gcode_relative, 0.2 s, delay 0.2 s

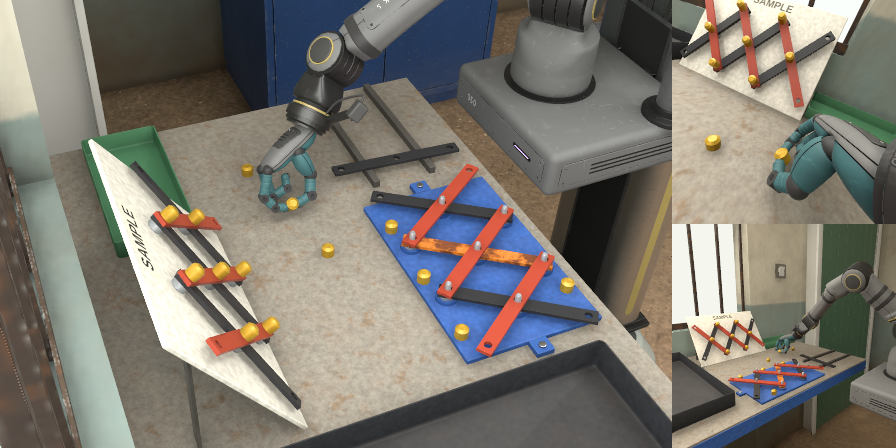R 575 146 15, 0 47 -88, 100 1 1, 4, tips 14 26 90, 15 48 92, 5 37 53. Base. Camera 907 1035 830, -31 -68 -66, -92 40 2

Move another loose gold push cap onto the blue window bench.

G91 G1 X-0.5 Y0.2 Z-4.7 A5.9 B0.0 C-0.2 S0.0
